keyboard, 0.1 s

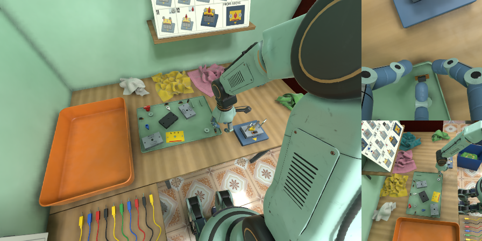R 200 573 362, 20 98 2, -55 13 -83, 29, tips 0 -23 147, 20 12 147, -19 11 147. Base. Camera 633, 0 83 56, 100 0 0

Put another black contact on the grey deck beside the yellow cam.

> a1 f1 w2 k1 q2 x1
